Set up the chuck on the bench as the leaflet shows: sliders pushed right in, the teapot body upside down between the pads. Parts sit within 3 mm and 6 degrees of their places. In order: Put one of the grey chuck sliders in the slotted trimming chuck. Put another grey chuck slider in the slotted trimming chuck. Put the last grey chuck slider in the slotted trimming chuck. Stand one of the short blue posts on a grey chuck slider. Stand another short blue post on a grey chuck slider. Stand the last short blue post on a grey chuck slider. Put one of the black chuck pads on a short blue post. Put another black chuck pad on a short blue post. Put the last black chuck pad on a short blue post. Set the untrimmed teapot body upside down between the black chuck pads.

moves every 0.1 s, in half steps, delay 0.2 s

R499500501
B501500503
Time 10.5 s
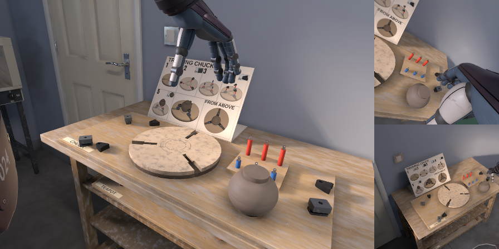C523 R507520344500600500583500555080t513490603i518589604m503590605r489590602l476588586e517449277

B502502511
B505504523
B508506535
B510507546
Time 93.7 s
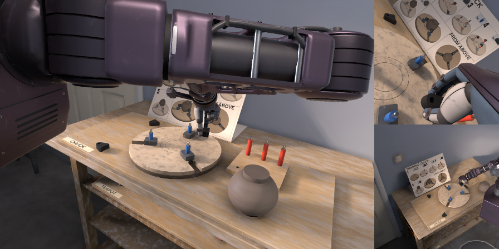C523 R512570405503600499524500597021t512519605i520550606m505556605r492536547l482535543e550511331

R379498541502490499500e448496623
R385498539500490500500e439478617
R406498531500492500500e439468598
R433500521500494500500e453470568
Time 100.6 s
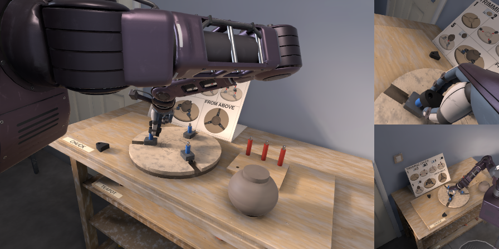C523 R478577415482598502505499600024t513520604i519555605m506559605r492534552l482533547e540510360

R489502502498490471500e473480543
R491502501r500500498l500500498
R497502499501498497500
hold
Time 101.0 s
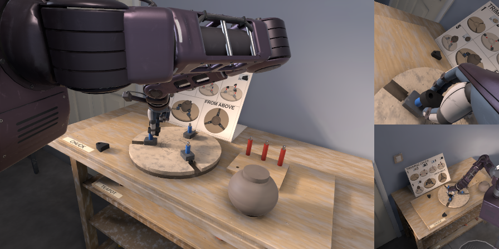C523 R477577416496600500500500600024t513520604i519555605m506558606r492534550l483533545e537507365

Rt500513497r499501498l500501499
hold
hold
hold
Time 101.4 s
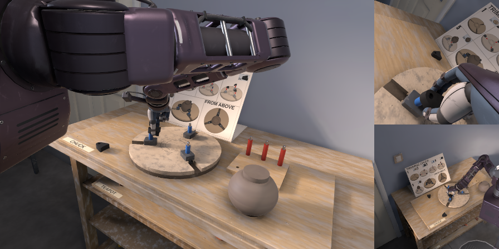C523 R478577416496600501499499600024t513520604i519555605m506558606r492534548l482534544e536507366

hold
hold
hold
Rt500507499i500497499m499496499r500501500
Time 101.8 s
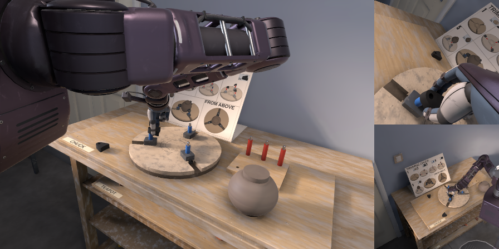C523 R477577416496600501499499600024t512520604i519555605m506558606r491535547l482534543e536507366

R497502499t500501500i500499500m500499500r500500499
Rt500498500i500502500m500502500r500499500
Rt500496500i500504500m500504500r500499500
Rt500492500i500512500m500508500r500500501l500500501
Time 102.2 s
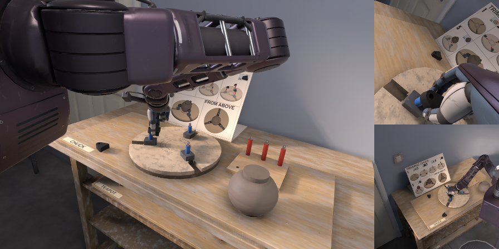C523 R477577416496600501499499600025t512519605i520555606m506559606r491535547l482534543e536507366

Rt500494500i500510500m500506500r500501504l500499503
Rt500497500i500506500r500500504
Rl500499505
Rr500500502
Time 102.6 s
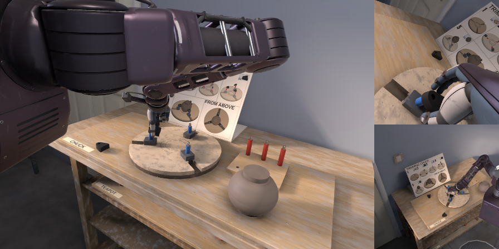C523 R477578416496600501499499600041t512512605i520565606m506566606r492535550l482533545e536507366

Rm500499500r500500502
hold
Rr500500502l501500501
hold
Rr500500502
hold
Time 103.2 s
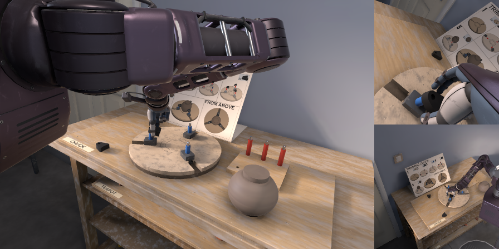C523 R477578416495600501499499600040t512512605i520566606m506566606r492534554l482533550e536507366

R497500499499500503500t501505500i500495500m500494500
R502498499500504514500
R506496498498510527500t500505500i500494500m500494500
R508496497499510524500t500505500i500494500m500494500
Rt500505500i500494500m500494500
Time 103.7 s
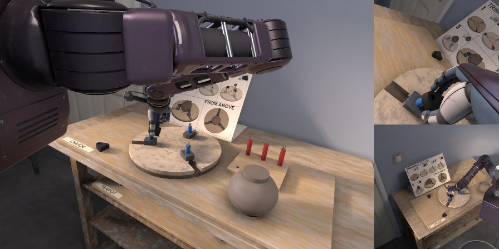C523 R477578416489599500501500600032t513516605i520561606m506560606r492534555l482533550e537508364

Rt500500499i500494500m500498500
Ri500494500m500499499
Ri500494500
Rt500502500i500499499m500497499
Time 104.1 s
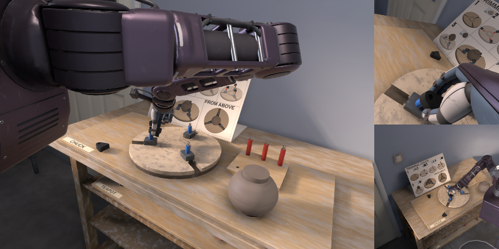C523 R478577416481598500505500600026t513517605i520554606m506558606r492534555l482533550e540509360

Rt500507500i500498499m499495499r500500499
Rt501512498i499497498m499494498r500500497l500500498
Rt501513498i499495499
Ri499494499m500493498l501500498
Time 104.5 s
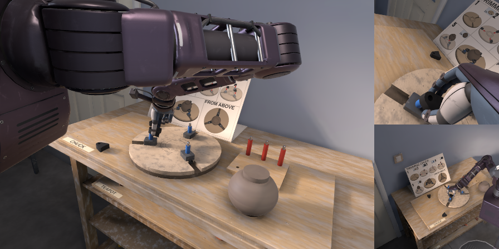C523 R478577415481598500505500600024t513517605i520553605m505556606r492534555l482533550e540509360

Rt500512498r500500498l501501498
R494500499499496491500t500512497i499494498r500500498
R488502503498486475500t500513497r500500498l500500498
R484502505498482471500r500500498l500500498
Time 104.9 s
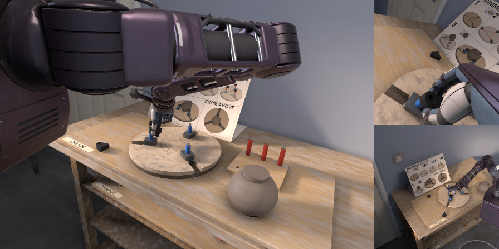C523 R478577415483599500504501600023t513518605i520552606m505556606r492534551l483534547e540509361

R488502503499490484500r500500498
R496502500499498498500
R499502498499500503500m500493497r500501498l500501498
hold
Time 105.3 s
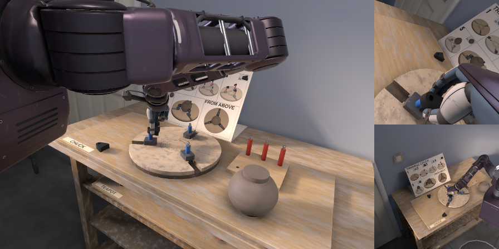C523 R476577416495600499496501600022t512518604i519552605m505556606r492534549l482533545e536507366

hold
hold
Rt501513497r499501499l500501499
hold
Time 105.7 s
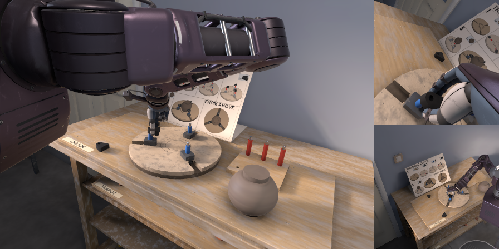C523 R477577416494600498496501600022t512518604i519552605m506555605r492535548l482534543e536507366

hold
hold
R499502498500502500500
R499502498500504500500
R499502498500504500500
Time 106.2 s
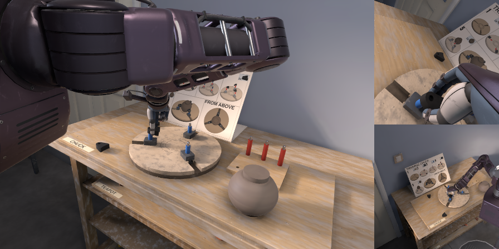C523 R477577416494600498496501600022t512518604i519552605m506555605r491536547l482535543e536507366

hold
hold
hold
Rt501511498i500496499m499494498
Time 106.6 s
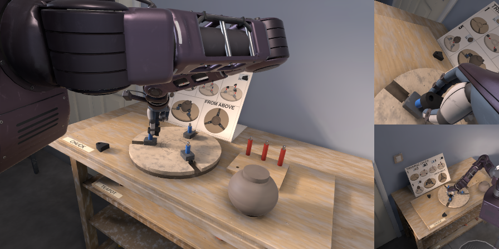C523 R477577416495600499498501600022t512518604i519552605m506555605r491536547l482535543e536507366

Rt500504500i500498500m500498500
R494502499t500499500i500501500m500501500
Rt500497500i500503500m500503500
R497500499t500495500i500505500m500505500
Rt500492500i500513500m500510500r500498502l500499501
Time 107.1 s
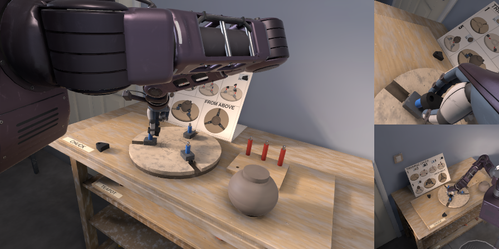C523 R477578416495600498498501600024t512517605i520552605m506556606r491536547l482535543e536507366

Rt500497500i500511500m500508500r500498505l501498504
Rr500498505l500499503
Rt500502500m500501500l501499505
hold
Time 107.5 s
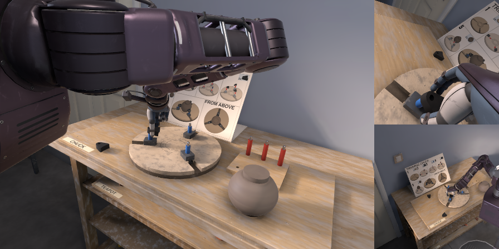C523 R477578416494600498498501600040t512511605i520563605m506565606r491534549l482534544e536507366

Rr501500502l501499503
hold
Rr500500502l500500501
Rl500500501
hold
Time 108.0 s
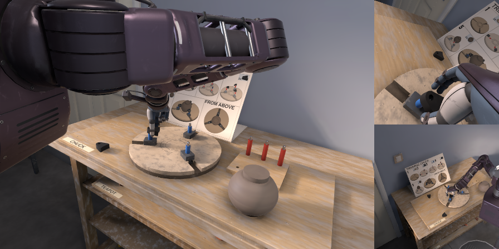C523 R477578416494600498498501600040t512513605i520565605m506566606r492533555l482533550e536507366

Rr500501501
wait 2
R497474502t500494500i500507500m500506500
R496450512500496500500e499462498
R490450544502484499500e489456512
R485470581501472497500e473462531
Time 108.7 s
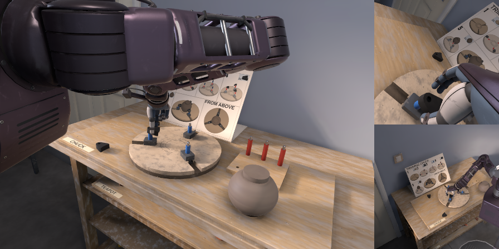C523 R476573417494600499497501600049t512509605i520570605m506570606r492534555l482533550e536504366

R482494606501464497500e457476548
R482516613501462497500e443492560
R482532613502462496500e433502563
R482540611502462496500e425514564
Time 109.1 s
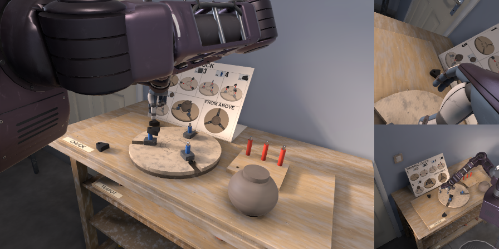C523 R474570433496600497478502598052t512507605i520572605m506572606r492534555l482533550e531499372

R484540609505462497500e426544559
R485536607507464496500
R486534587505470497500e439598534
R489528561502478499500
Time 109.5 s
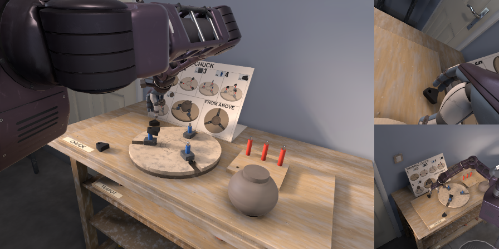C523 R471577456499600498453501588052t512507605i520572605m506572606r492534555l482533550e516502385

R493518530502488499500
hold
hold
R501500497500500500500
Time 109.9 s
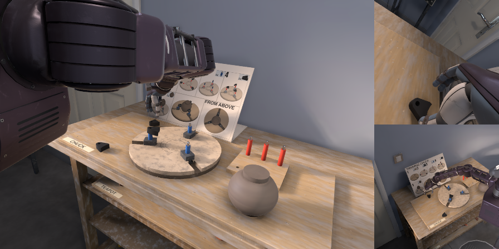C523 R469582467500600499442500581052t512507605i520572605m506572606r492534555l482533550e505517390

hold
hold
R496500498
R496510498t500505500i500495500m499495500
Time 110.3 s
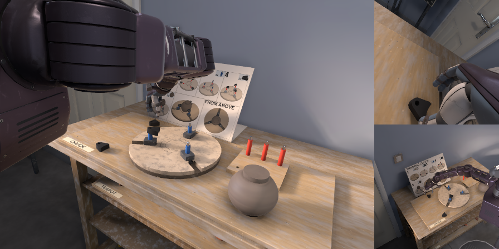C523 R469582467500600500442500581052t512507605i520572605m506572606r492534555l482533550e505518390

R496532498
R498550497t500505500i500495500m500495500
R498554497t500504500i500495500m500495500
R497540499t500504500i500495500m500494500
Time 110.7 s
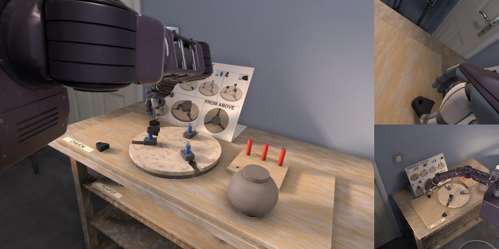C523 R469586467500600499442500581044t512511605i520568605m505568606r492534555l482533550e504520390

R497520499t500504500i500495500m500494500
Rt500504500i500495500m500494500
Rt500504500i500495500m500494500
Rt500505500i500495500m500494500
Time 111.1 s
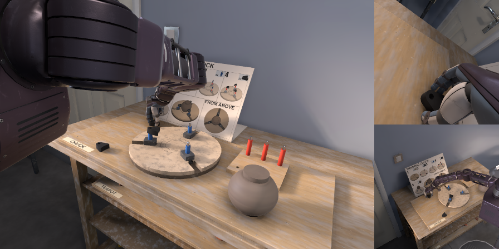C523 R469593467500600500442500581034t512515605i520562605m505561606r492534555l482533550e501526390

Rt500505500i500495500m500494500
Rt500500499i500495500m500499499
Ri500495500
Ri500494500
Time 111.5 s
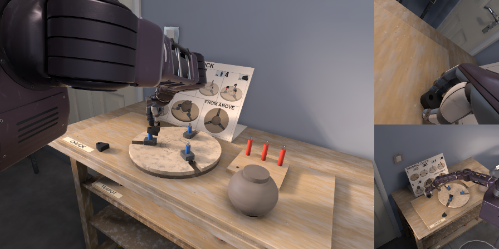C523 R469593467500600500442500581026t513518605i520556605m505557607r492534555l482533550e501526390

Rt500501500i500494500
Rt500503500i500499499
Rt501508499i500499499m500497499r500500499l500500499
Rt501507499r500500497l500500498
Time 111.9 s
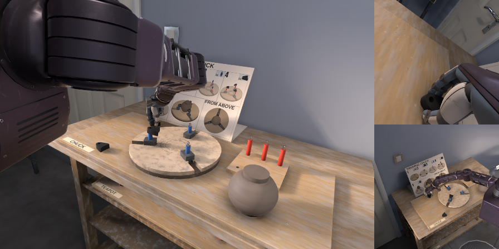C523 R469593467500600500442500581024t512516604i520550606m505557605r492534555l482533550e501526390

Rt500507499i499497499m500496499
Ri499496499l501500498
Rt500508499m500495499r500500498l501500498
R499488498r500500498
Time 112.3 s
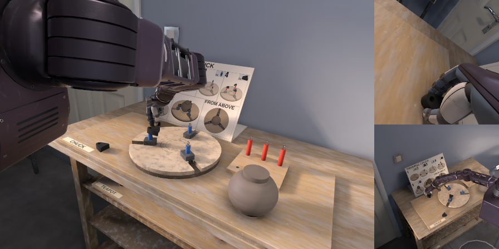C523 R469593467500600500442500581022t513519604i520551605m505556605r492534553l482533548e501526390

R498474497t501510499i499495499r500500498l500500498
R503466486502494499500t501510498m500495498r500500498l500500498
R511464472500486500500r500500498
R525460446500470500500m499494498r500500498l500501498e565472476
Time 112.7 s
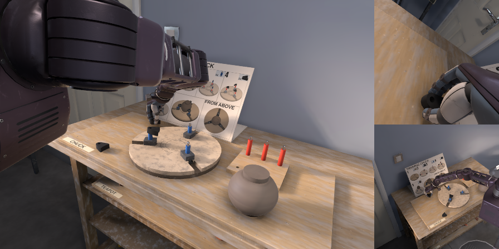C523 R469590467500600500441500581021t513519605i520551605m506556605r492534551l482533546e502524390

R535454421500454500500t500511498r500501498
R545454403500444500500t501512497i500494498
R546456397500440500500m500494498l500501499
R548458396499438498500r499501499
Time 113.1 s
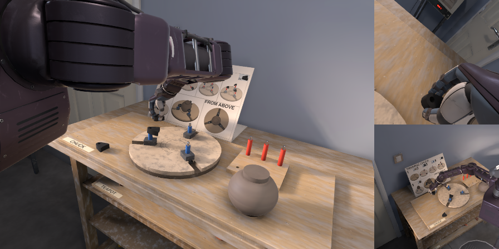C523 R475582455501600500424500565021t513519605i519551606m505555605r492534548l482534544e515519384

R548460396497438499500t500512497
R548462396497438499500e554484443
R547466395498438501500e547482447
R546474397500440500500
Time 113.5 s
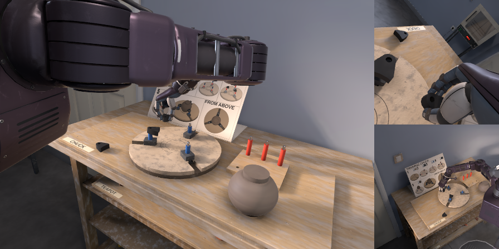C523 R485574434501600501404501528021t513519604i520550605m505555605r491535547l482535543e531516372

R547484395499440498500
R548490396497438499500e532488449
R547494399497440499500e528472454
R539496416498450501500e522472460
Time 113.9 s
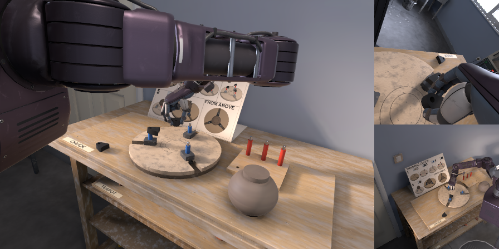C523 R496569411501600502402502481021t512519604i520550605m505555605r491535547l482535543e541513357

R528498435498462501500e515478472
R514500463497478499500e508486483
R504500483499490498500e503494493
Re500500500
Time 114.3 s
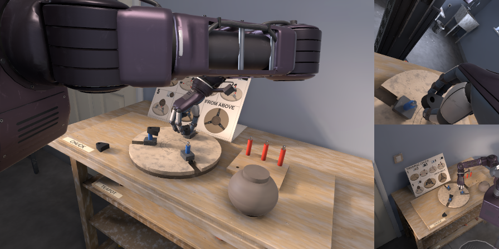C523 R503569398500600502410501456021t512519604i520550605m505555605r491535547l482535543e545509352

hold
hold
R502512499498502501500t502512497r500501499
R503522501e499500503
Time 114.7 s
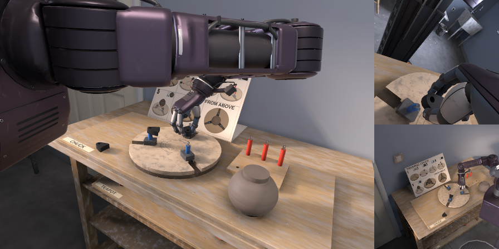C523 R503569397501600502411501454021t512519604i520550605m505555605r491535547l482535543e545508351

R502526499e497500507
R498520501e496496509
R497516499
R497512499
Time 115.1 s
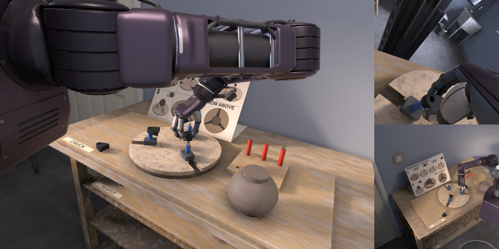C523 R504573397500600501411500455021t513519604i521550605m505555605r491536547l482535543e544508352

R499512498499500498500
R497512499496500498500
R497512502491500494500
R497510502487500491500e487496527
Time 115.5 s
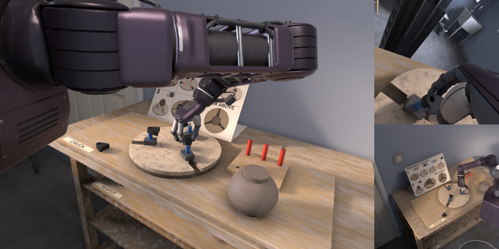C523 R504576397501600500411501455021t513519604i521550605m505555605r491536547l482535543e544509353

R500506500489500493500e489488521
R502502499492500495500
R503502498
hold
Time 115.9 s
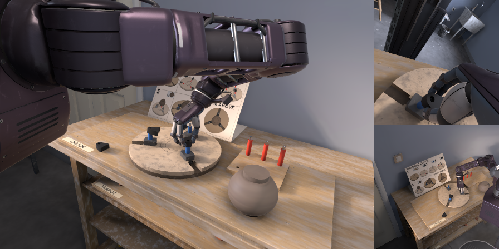C523 R504578398505600493411501455020t513519604i521550605m505555605r491536547l482535543e542508357

hold
hold
Rt501509498i499496498m500495498
R498502497t500503500i500499500m500498500
Rt500499500i500501500m500501500
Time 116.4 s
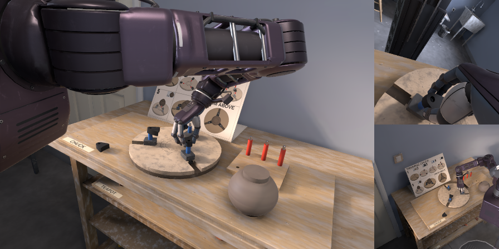C523 R504578398505600492411501455020t513520604i521550605m505555605r491536547l482535543e541508358

R498502497t500497500i500503500m500503500
Rt500495500i500505500m500505500
Rt500491500i500515500m500510500r500499503l500500502
Rt500496500i500513500m500508500l500499503
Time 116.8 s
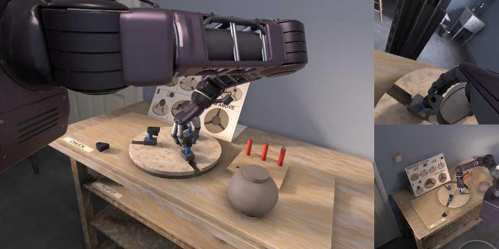C523 R504578397506600492411501455023t513518604i521552605m505557605r491536547l482535543e542508358

Ri499508500r500498506l500498505
Rm500501500r500500504l500499503
R497498502498502501500t500507500i500495500m500495500r500499505l501499504
R498496508497504499500t500506500
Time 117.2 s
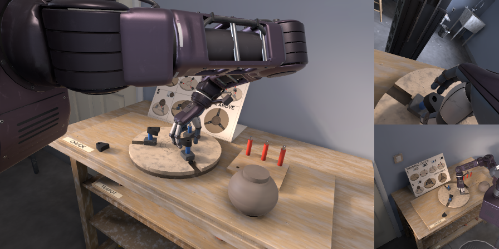C523 R504578397505600492411501455040t513512604i520565605m505566605r491535550l482533546e542508358

R498496508497504499500i500495500m500495500
R499496506499502498500t500504500i500494500m500495500
Ri500494500m500495500
Rt500503500i500494500m500495500
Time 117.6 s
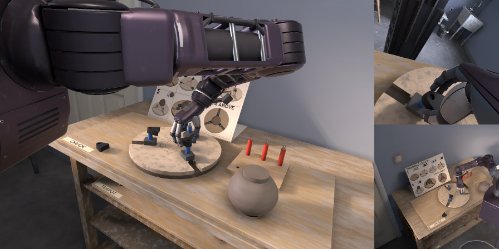C523 R504578398505599490410501457030t513518604i520561605m505561605r491534555l482532550e541508359

Rt500499500i500494500m500499500
Ri500494500m500501500
Rt500502499i500499499m500498499
Rt500509499i499499499m500496499r500500499l500501499
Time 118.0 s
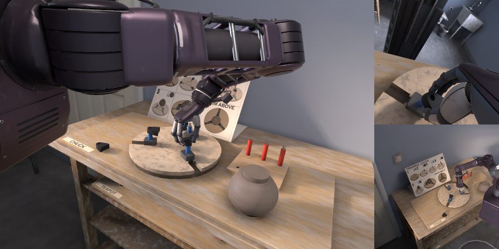C523 R504577399506599490410501457024t513518605i520553606m505557606r491534555l482532550e541508359

Rt501513497i499497498m500494498r500500497l500500498
Rt501513497i499495498m500494498l501500498
Ri499494499m499493498l501500498
R498500497i499494499r500500498l501501498
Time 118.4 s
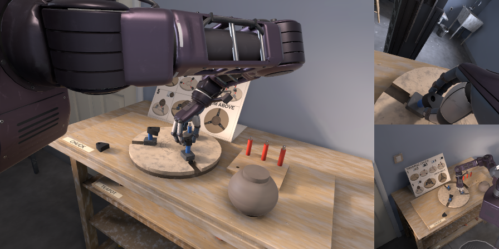C523 R504577399506599490410501457021t513521604i520553605m506557605r491534553l482533549e541508359

R498502494509494504500r500500498
R498502489516486507500t500511498r500500498l500500498
R501502490
R502502496499496498500r500500498l500500498
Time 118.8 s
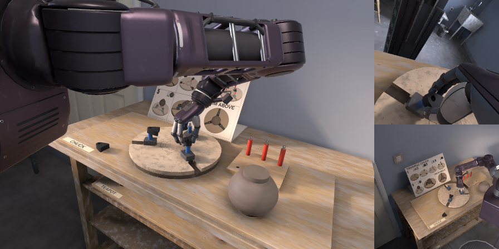C523 R504578398504600494411501455020t513521604i520552605m505556605r492534551l483533546e542508357

R500502500
hold
Rr500501498l500501499
hold
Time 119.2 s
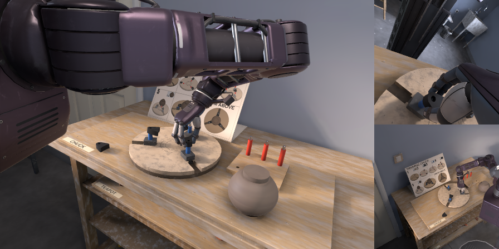C523 R504578397504600496413502451020t513521604i520552605m505556605r492534549l482533544e542508357

hold
R499502498t500506499i500498499m500497499
R498502497t500499500i500499500m500499500r500499501l500499501
Rt500498500i500502500m500502500
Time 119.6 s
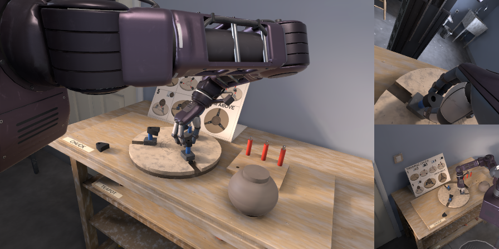C523 R504578397504600496413502451020t513521604i520552605m505556605r492534548l482534543e542508357

Rt500496500i500504500m500504500
Rt500491500i500514500m500510500r500500501l500500501
Rt500494500i500512500m500508500r500500502l500500502
Rr500501504l501500502
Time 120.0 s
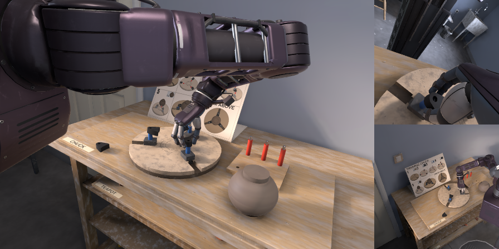C523 R505578397504600496413502451026t512518604i520555605m505559605r492533549l482533544e542508356

Rr500500503
Rr500499503l500500501
R496486500t500494500i500507500m500506500r500500502l500500501
R491462501500498500500r500500502l500500501
